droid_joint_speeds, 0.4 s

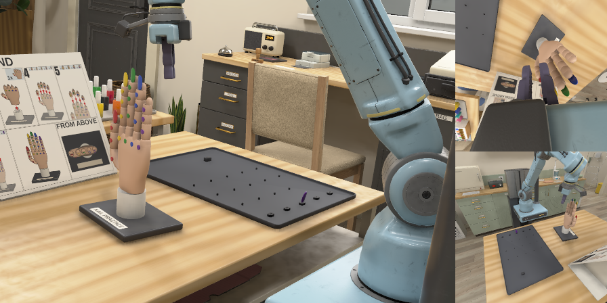R joints -29 28 -31 84 -16 99 110, 548 71 287, -17 0 -99, -58 81 10, 13. Torso joints 502. Base. Camera -269 901 466, 60 -75 -27, -76 -64 10

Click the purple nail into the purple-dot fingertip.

[0.27, -0.18, 0.26, 0.39, 0.02, -0.44, -1.14, 0.82, 0.000, 0.000, 0.000, 0.000]
